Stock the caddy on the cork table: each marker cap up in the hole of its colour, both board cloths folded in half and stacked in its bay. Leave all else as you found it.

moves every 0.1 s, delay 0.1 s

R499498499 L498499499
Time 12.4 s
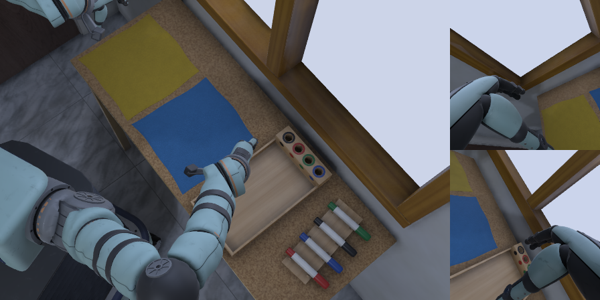C570 R509781345500600500546500589080t513490603i518589604m503590605e480693268 L440738411500600500454500411081t513510603i518411604m503410605e357693415

R499499500 L498500500
R498500500e508502499 Le501499501
Re512502497 L499499500e501496500
Re515502496 Le502493499
Re517503496 Le502493500
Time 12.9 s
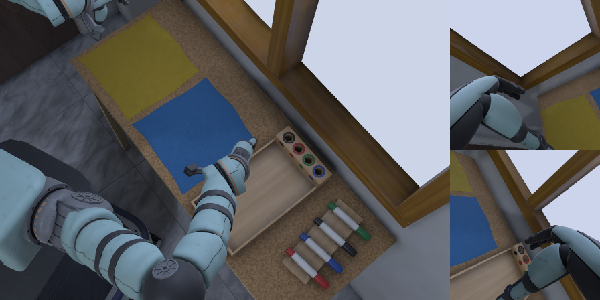C570 R509781345500600500546500589080t513490603i518589604m503590605e482693267 L440738412500600500454500411081t513510603i518411604m503410605e357692415

R499499499e517503496 Le501492500
Re515503497 Le501493500
R499498500e512502498 L498499500e501494500
Re508501499 Le501495500
L498498499
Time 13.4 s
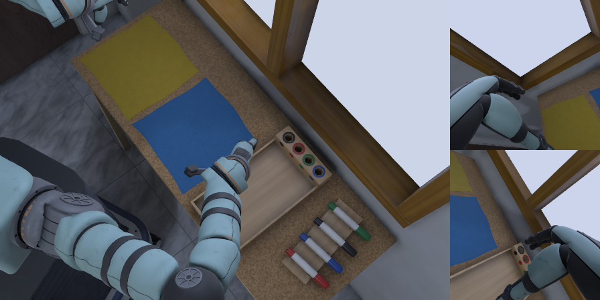C570 R509781345500600500546500589080t513490603i518589604m503590605e489694265 L440738411500600500454500411081t513510603i518411604m503410605e357687414

hold
L499498500
hold
hold
hold
L498498499m500501500
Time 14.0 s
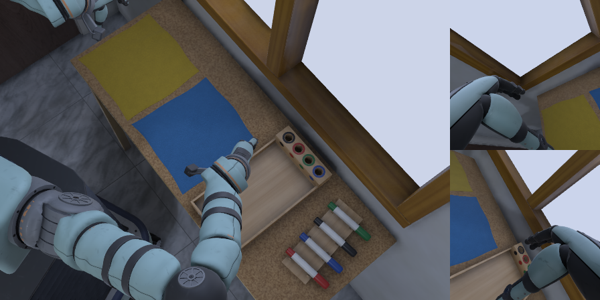C570 R509781345500600500546500589080t513490603i518589604m503590605e490694265 L440738411500600500454500411081t513510603i518411604m503410605e357686414

Li498500500m500516499
Li497500500m500537488
Li496500500m501548468
Li497500500m502537463
Li498500500m501517472
hold
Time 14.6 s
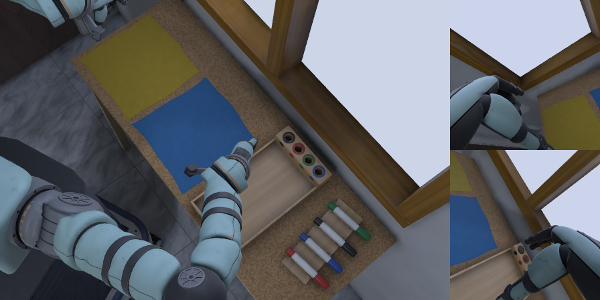C570 R509781345500600500546500589080t513490603i518589604m503590605e490694265 L440738411500600500454500411063t513510603i514411604m504459579e357686414

Lm500502494
Lm500500496
Rm500499500
Ri498500500m500484499
Ri496500500m500463488
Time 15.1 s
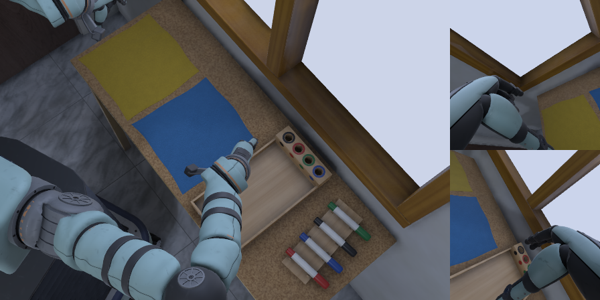C570 R509781345500600500546500589080t513490603i518589604m503589605e490694265 L440738411500600500454500411061t513511603i513411604m505463563e357686414

Ri496500500m501452468
Ri497500500m502463463
Rm502483472
hold
Rm500498494
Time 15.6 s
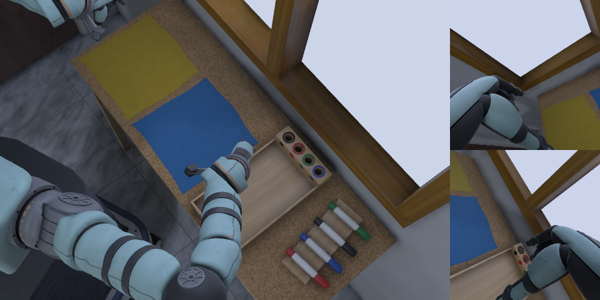C570 R509781345500600500546500589061t513490603i513589604m505537570e490694265 L440738411500600500454500411061t513511603i513411604m505463563e357686414

Rm500500496
R494499504500498500500 L496501500500502500500
R487501512500495500500 L493506502500505500500i500501500
R480503520500493500500t500503501i500497501m500500499 L489510505500508500500t500497501i500503501m500500499
R475504526500491499500t500509503i500491503m500500498 L487513506500509499500t500491502i500508502m501500498
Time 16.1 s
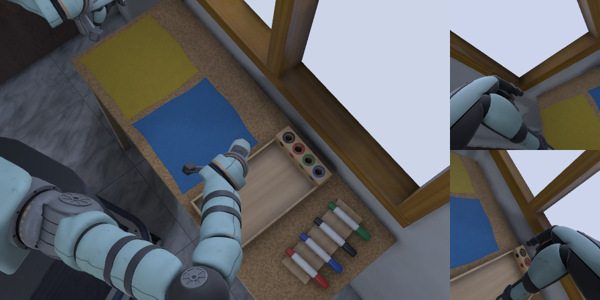C570 R507782348500600500543500590061t513489603i513589604m505537563e492695266 L438740412500600500450500413061t513511603i513412604m505463563e356688416

R469506530500488500500t500503501i500498501m500500499 L485517507500511499500t500498501i500501501m501500500
R464507533501486500500i500499500 L483520508500514500500t500499500i499500500
R461507533501486500500m500500501 L481521508500515500500m500500501
R458507533500485500500t500499500 L480522508500515500500t499500500i500501500
R456507531500485500500t500501500i499500500 L480523509500516500500t500499500
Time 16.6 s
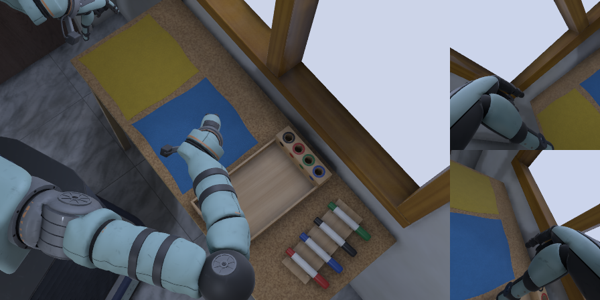C570 R489786364500600500522500598055t513493604i513584605m505537562e502713275 L431750416500600500432500427055t513507604i513414605m506463563e344698424

R455508529501485500500t500501500i499498500e510537539 L480523509500516500500t500498500i500501500
R454508527501484500500t500503501i500496501e506534540 L480523509500516500500t500496501i500503501
R453508526501484500500t500510502i500488502m500500498 L480523509500516500500t500491502i500509502m500500498
R452508523500485500500t500503500i500499500m500499500 L480523509499515500500t500497501i500503501m500501500
R450507521500485500500t500509501i500490501m500500499 L481523509499515500500t500490501i500510501m500500499
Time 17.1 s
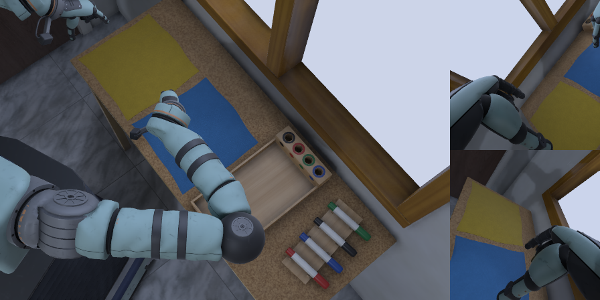C570 R465791380500600500492500600049t513496605i513580606m505537562e507734296 L420764421500600500413501451049t513503605i513419606m505463562e328712430

R450508519500484500500t500496499i500503499m500500501 L481523509500516500500t500503499i500497499m500500501
R449508517501484501500t500501500i500498500 L481523509500516500500t500499500i500501500
R448508514501485501500t500510500i500491500m500500498 L481522509500516500500t500490500i500509500m500500498
R448508512500486500500t500500499i500501499m500500501 L481521509500515500500t500501499i500499499m499500500
R448507509500485500500t500499499i500503499m500500501 L481522508501515500500t500496500i500504500m500500499
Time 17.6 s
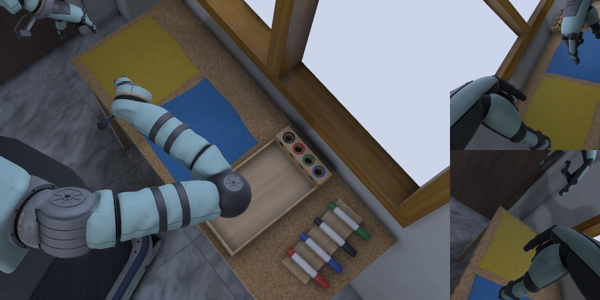C570 R437797391500600500463500593041t513502606i513574606m505537562e501749320 L410777426500600499402500479041t513497606i513424607m505463562e314723429

R448507508501485500500t500500499i500499500m500500501 L482522508501515500500t500507499i500493499m500500501
R447507506501486501500t501512500i501487500m500500497 L483521508500515500500t500500499i500500499
R447507504500486501500t500501500i500499500m500500499 L483521508500515500500t500491500i500509500m500500499
R447507502500486500500t500508500i500493499m500500499 L483521508500515500500t500501499i500499499m500500501
R447507500500486500500t500498499i500504499m500500502 L483521507500514500500t500499500i500502500
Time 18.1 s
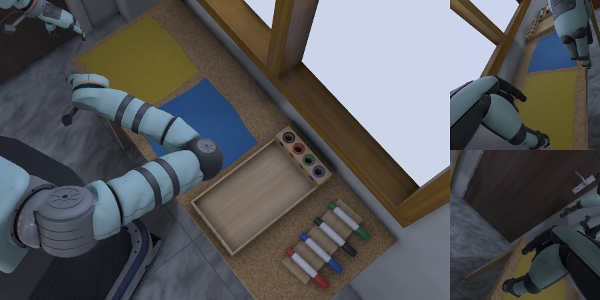C570 R408802395500600500439500579030t513509605i513567606m505537561e487758341 L400790431501600500400501508038t513495605i513427606m505463562e306730427

R448506498501487501500t500497499i500504499 L484520507501514500500t500493499i500507499m500500499
R450506497501487501500t500499500i500502500 L484519506501514500500t500502500i500499500m500500501
R453506496500488501500t500497500i500503500 L486516506500512500500t500493500i500506500m500500499
R457505495500490501500t499500500i500501500 L488515506500511501500t500501500i500498500m500500501
R463504494500491500500t500499500 L490513504501510501500t500501500i500498500
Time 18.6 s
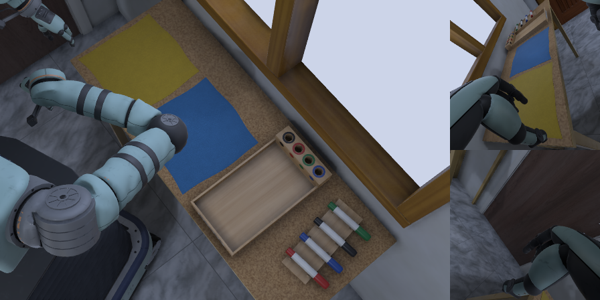C570 R379806394500600500421500561034t513507605i513571605m505537563e467763355 L391802436501600499405501533033t513492605i513430606m505463562e303738425

R468503494501492500500 L491511503501508500500t500501500i500498500
R472502495501493501500 L492509503500507500500t500502500i500498500
R477502495500494501500 L494507502500506500500
R485501496i500499500 L497504501
R494499498501499500500 L499501500501501500500
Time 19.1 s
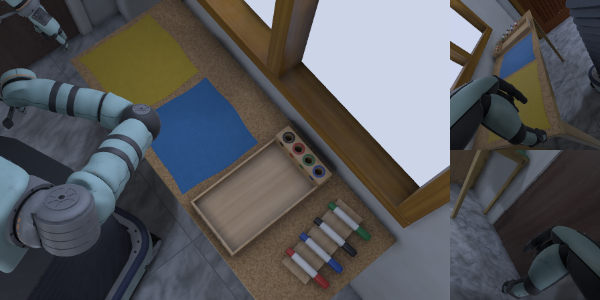C570 R362809392500600500413500549035t513506605i513572605m505537563e453765361 L386808438501600499412501547033t513492605i513429606m505463562e303743424

hold
Rt500501500
L500498498500500501500
hold
hold
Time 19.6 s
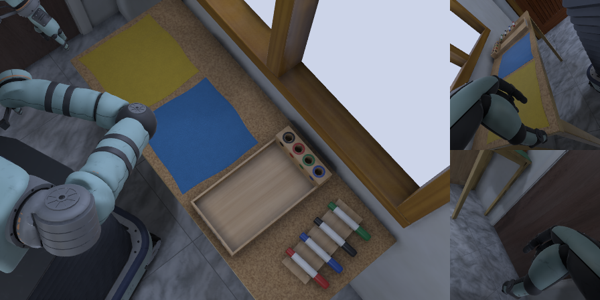C570 R360809392500600501412500548035t513507605i513571605m505537563e452765361 L386809439500600500412500548034t513492605i513429606m505463562e303744424

R501497498
R501497497
hold
hold
hold
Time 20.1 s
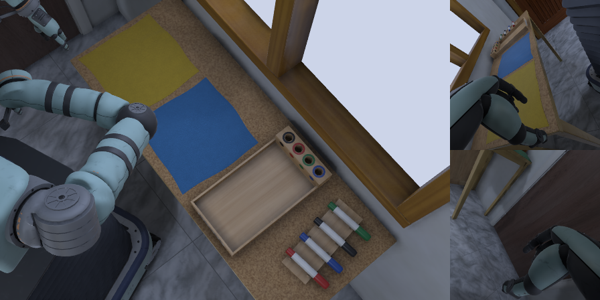C570 R360809391500600501412500548034t513507605i513571605m505537563e452765361 L386809439500600500412500548034t513492605i513429606m505463562e303743424

B503500495
B511500483
B522500468
B532499454
R504500503499500501500 L504501503 B540499442
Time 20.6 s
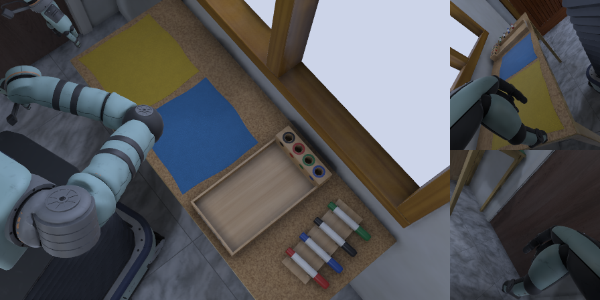C570 R368808397500600501416500554034t513507605i513571605m505537563e457765361 L397808442501600500416500554034t513492605i513429606m505463562e312744432

B544499435
B546498432
R499498497 B545498435
B540498441
B533499450
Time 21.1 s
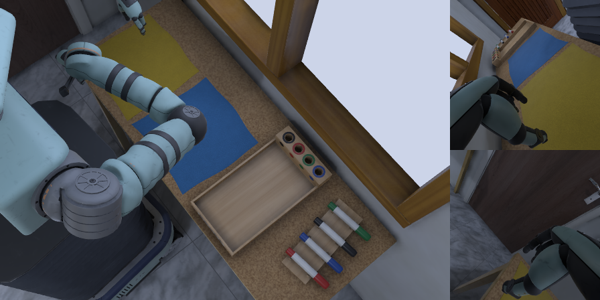C570 R403809417500600500432500573034t513507605i513571605m505537563e479765360 L442809454500600499431500573034t513492605i513429606m505463562e355743463

B524500464
B514500480
hold
hold
hold
